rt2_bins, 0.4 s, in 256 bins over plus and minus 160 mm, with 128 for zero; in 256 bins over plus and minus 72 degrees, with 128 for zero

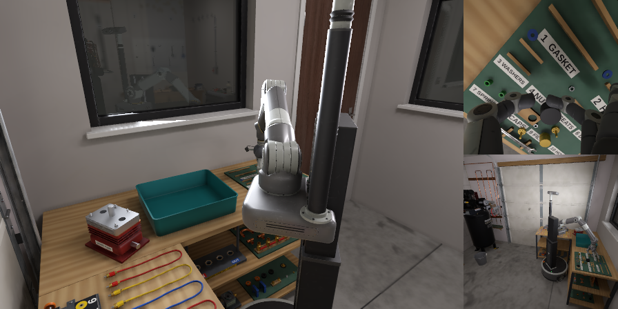R 216 -637 76, 0 1 -100, 2 -100 -1, 18, tips 0 -22 158, 30 125 157, 0 19 160, -30 122 159. Base. Camera 9 858 753, 24 -90 -35, -97 -25 0

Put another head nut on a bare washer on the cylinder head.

0 123 122 125 128 128 129 225 128 128 128 128 128 128 128 128 128 128 128 128 128 128 128
